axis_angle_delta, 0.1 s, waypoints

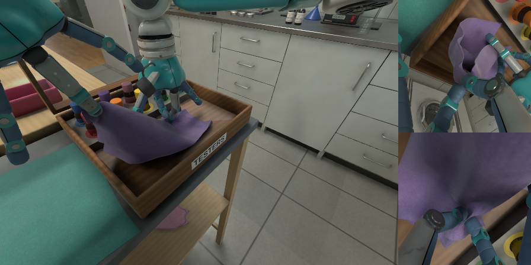R 453 -132 896, -6 0 -100, 98 21 -6, 1, tips 0 -5 123, 76 0 121, 0 9 124, -85 0 118. L 371 -11 1010, 12 -32 -94, 95 32 1, 0, tips 0 5 124, 85 0 118, 0 -8 124, -75 0 122. Base. Head -29 41. Camera 150 -40 1123, 66 -36 -66, -48 -88 0

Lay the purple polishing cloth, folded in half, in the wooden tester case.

right position: 0.1 -0.9 1.3; rotation: 0.11 -0.75 -0.65 0.9; gripper: 0.0; thumb: 0.0 2.6 -2.1; index: 0.0 0.0 0.0; middle: 0.0 -3.5 -3.1; ring: 0.0 0.0 0.0
left position: 0.2 -0.2 0.1; thumb: 0.0 -1.4 -0.8; index: -0.1 0.0 0.0; middle: 0.0 2.0 -1.2; ring: 0.0 0.0 0.0
base: -0.1 0.0 0.0
head: 1.0 0.0
